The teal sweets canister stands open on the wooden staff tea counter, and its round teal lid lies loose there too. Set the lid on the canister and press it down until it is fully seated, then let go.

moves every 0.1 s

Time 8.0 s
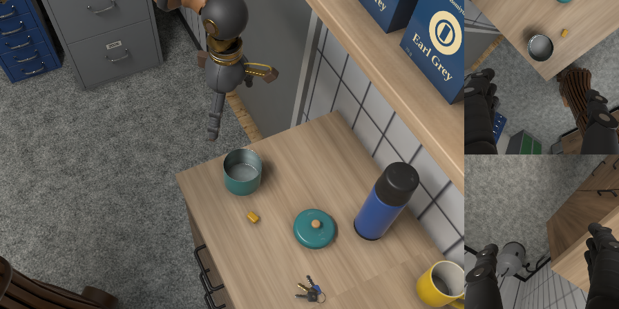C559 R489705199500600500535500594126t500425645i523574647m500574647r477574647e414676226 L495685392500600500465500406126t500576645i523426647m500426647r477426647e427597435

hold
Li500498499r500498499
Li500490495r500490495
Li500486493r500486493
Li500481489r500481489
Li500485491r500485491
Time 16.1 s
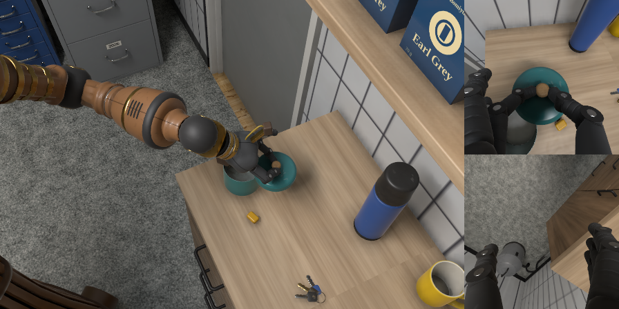C559 R489705199500600500535500594126t500425645i523574647m500574647r477574647e413676226 L520727382568572513518500402014t500518644i523422645m500486646r477416643e407699415

L490500510500498500500
L493500506
L497500503
hold
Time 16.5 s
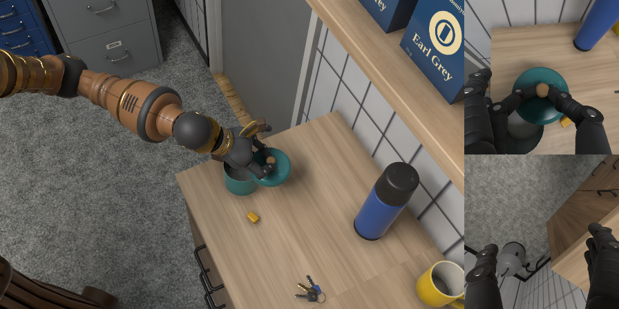C559 R489705199500600500535500594126t500425645i523574647m500574647r477574647e413676227 L518728384568572513520500402014t500518644i523422645m500486646r477416643e405696420

hold
hold
L492499503
L484499506
L475499510499500500500
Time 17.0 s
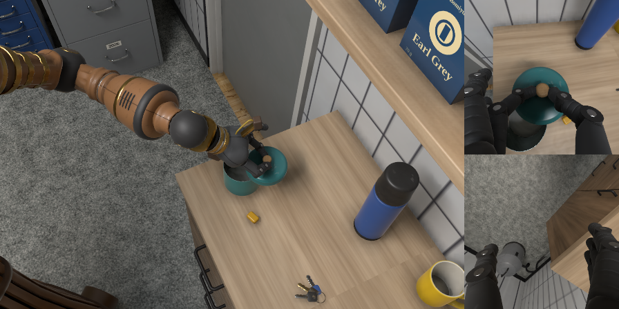C559 R489706199500600500535500594126t500425645i523574647m500574647r477574647e413676227 L515728385568572514520500402014t500518644i523422645m500486646r477416643e403692424

L470500512498500500500
L471503511498500500500
L477506508
L487508504
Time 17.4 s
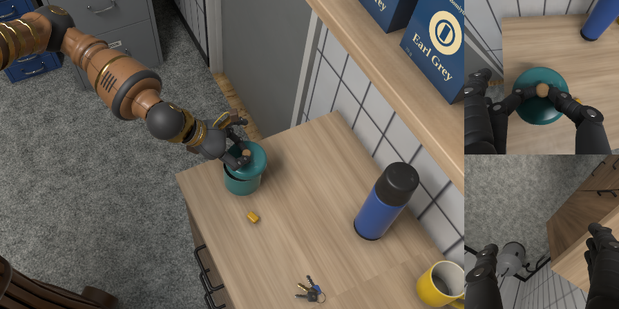C559 R489705199500600500535500594126t500425645i523574647m500574647r477574647e413676227 L503729390568572512520498402014t500518644i523422645m500486646r477416643e399676439

L495510501
L499510500
L500508500
L499507500
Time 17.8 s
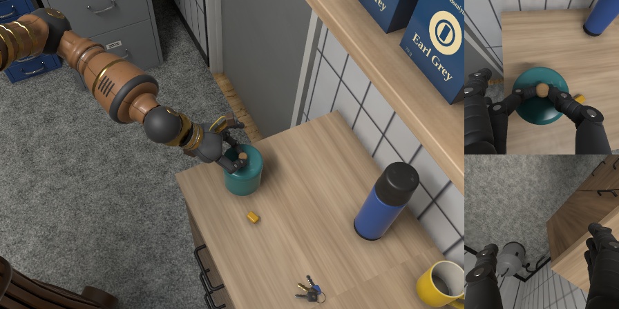C559 R489705199500600500535500594126t500425645i523574647m500574647r477574647e413676227 L502733390568572512520498402014t500518644i523422645m500486646r477416643e397679437

L499507501
L500507501
L500508500
L500510499
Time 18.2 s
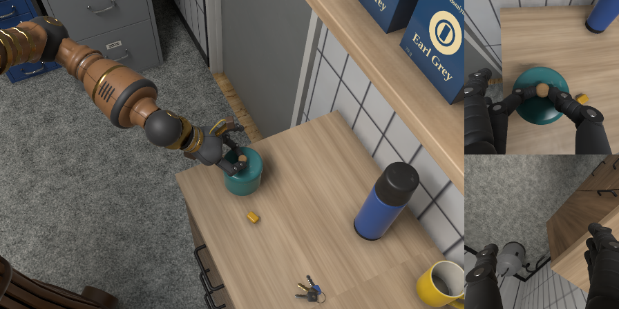C559 R489705199500600500535500594126t500425645i523574647m500574647r477574647e413676227 L502737390568572512520498402014t500518644i523422645m500486646r477416643e395683435

L499512500
L499516501
L499520501
L499521501
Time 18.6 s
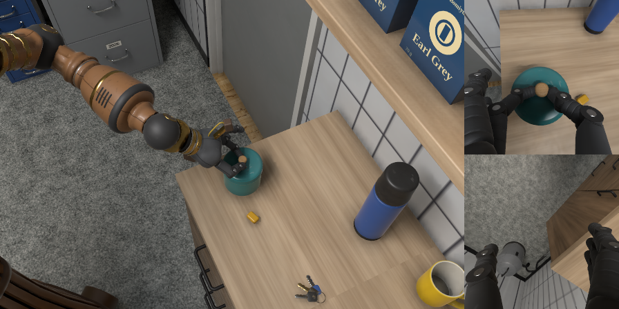C559 R488705199500600500535500594126t500425645i523574647m500574647r477574647e413676227 L502737390570570512519498402014t500516643i523422645m500485646r477416643e393686432

hold
hold
hold
L499515503
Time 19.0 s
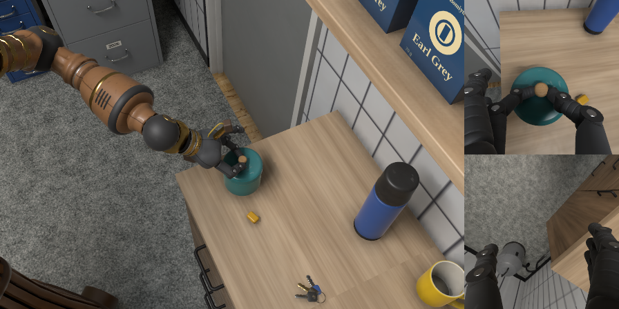C559 R488705199500600500535500594126t500425645i523574647m500574647r477574647e413676227 L502737390570570513519498402014t500516643i523422645m500484646r477416643e393687432

L500509503t500484493m500528487r500496498
L500505502t500494498m500510497r500499499
L499502502t500501500m500499500r500501500
L499501502t500502500m500498500
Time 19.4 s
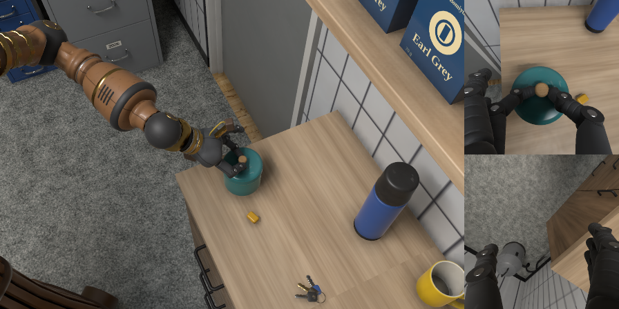C559 R489705199500600500535500594126t500425645i523574647m500574647r477574647e413676226 L502737390568572512520498402017t500518644i523422645m500483646r477416643e394684434

L499500502t500500499m500499500r500500501
L499497501t500500499m500499500r500498499
L499492500t500506500i500492496m500492500r500493496
L499485498500501500500t500516501i500486492m500486501r500489492
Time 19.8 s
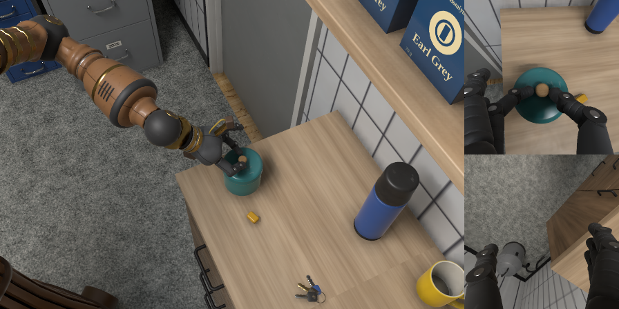C559 R489705199500600500535500594126t500425645i523574647m500574647r477574647e413676226 L501735390568572512520498402025t500522643i523419644m500479646r477412641e395682436

L497478495t500514502i500486492r500489492
L492470488501501500500t500509501i500487491r500490492
L488466481i500489492r500491493
L487470478501501500500i500491493
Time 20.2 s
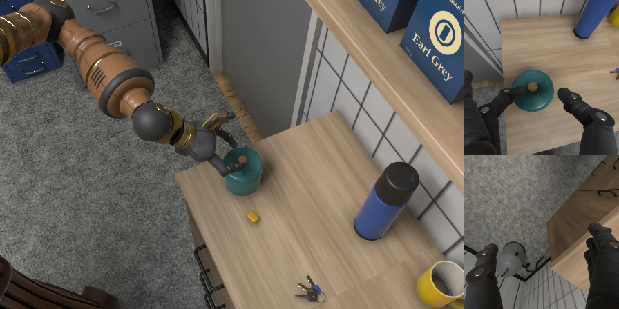C559 R489705199500600500535500594126t500425645i523574647m500574647r477574647e414676227 L498722384568572512518499402046t500533645i523402633m500469647r477400631e400673440

L488478479501501500500i500494495
L491486483501501500500r500499499
L493491489i500498498
L497495494
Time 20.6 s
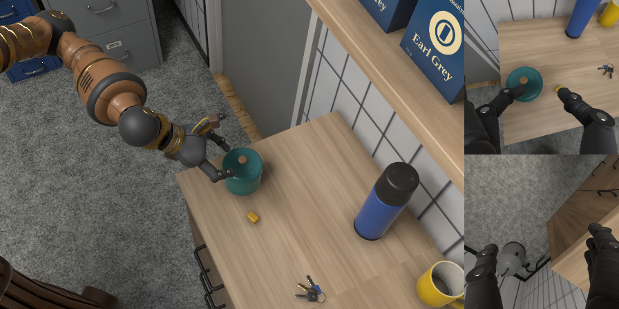C559 R489705199500600500535500594126t500425645i523574647m500574647r477574647e413676227 L494716377568572512517500401046t500533645i523398629m500469647r477398630e400679437

hold
hold
hold
hold
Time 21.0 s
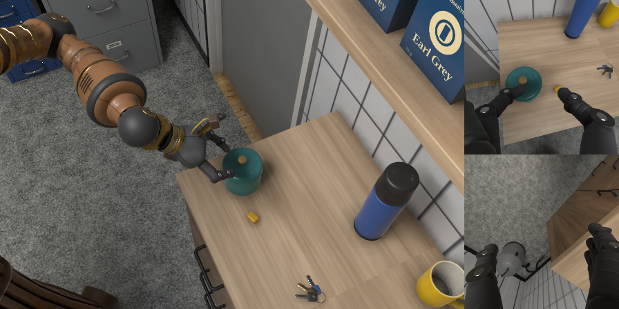C559 R489705199500600500535500594126t500425645i523574647m500574647r477574647e413676227 L494716377568572512517500401046t500533645i523398629m500469647r477398629e399680436

hold
hold
hold
hold
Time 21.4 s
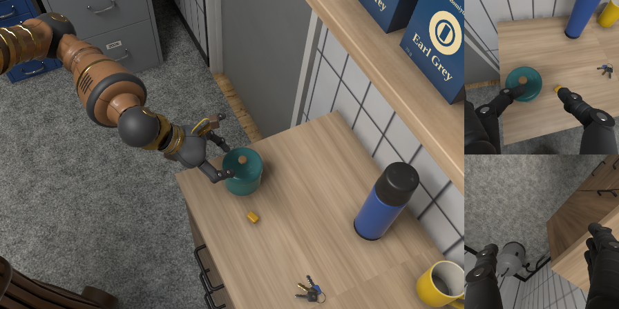C559 R489705199500600500535500594126t500425645i523574647m500574647r477574647e413676227 L494716377568572512517500401046t500533645i523398629m500469647r477398629e399680436

done
